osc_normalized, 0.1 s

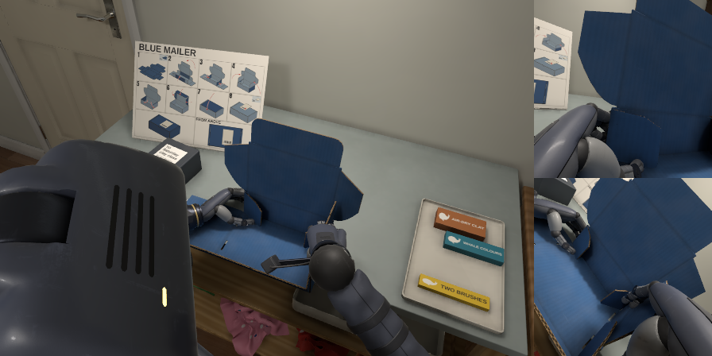R 472 -97 890, 21 -3 -98, 91 37 18, 89, tips 15 -5 124, 21 99 125, 4 100 125, -12 97 122, -28 98 105. L 588 113 818, 29 -84 -46, -89 -5 -46, 36, tips 23 -23 123, 20 -76 125, 4 -72 126, -12 -71 122, -25 -75 109. Base. Camera -27 -184 1601, 67 28 -69, 40 -92 1

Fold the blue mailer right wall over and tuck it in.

[0.000, 0.000, 0.000, 0.000, 0.000, 0.000, -0.84, 0.000, 0.000, 0.000, 0.000, 0.000, 0.000, 0.000, 0.000, 0.000, 0.000, 0.000, 0.000, 0.000, 0.000, 0.000, 0.000, 0.000, 0.000, 0.000, 0.000, 0.000, 0.15, 0.000, 0.000, 0.000, 0.000, 0.000, 0.000, 0.000, 0.000, 0.000, 0.000, 0.000, 0.000, 0.000, 0.000, 0.000, 0.000, 0.000, 0.000]
